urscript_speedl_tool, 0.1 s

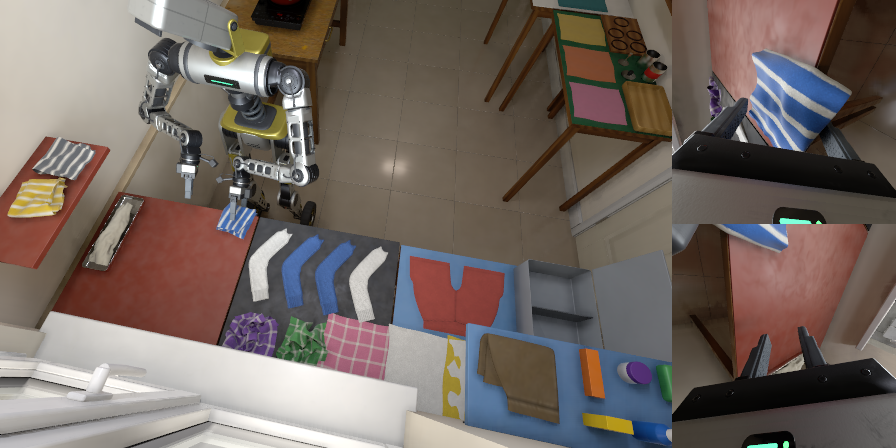R -544 1082 650, -18 69 -70, 26 -65 -71, 39. L -378 1189 615, -15 62 -77, 12 79 61, 96. Base. Camera 1980, 2 90 44, 100 -2 0

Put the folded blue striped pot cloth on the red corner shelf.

speedl(in_tool([0.000, 0.000, 0.000, 0.00, 0.00, 0.00]), a=5) # right
rq_move(165) # right
speedl(in_tool([0.000, 0.000, 0.000, 0.00, 0.00, 0.00]), a=5) # left
rq_move(53) # left
set_base([0.000, 0.000, 0.00])
